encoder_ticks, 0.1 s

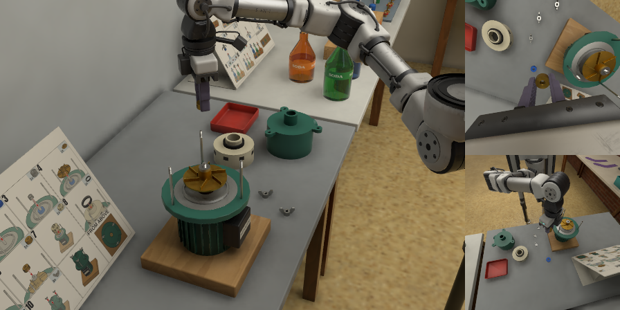R joints 48 105 -75 91 -73 104 -172, 753 -2 287, -1 0 -100, -64 77 1, 25. Torso joints 591. Base. Camera 296 899 845, 33 -75 -57, -92 -39 -1
2595,3247,1190,3088,1214,3234,88,25,591,0,0,2048

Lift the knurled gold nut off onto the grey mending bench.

2620,3239,1169,3029,1191,3229,89,0,592,0,0,2048
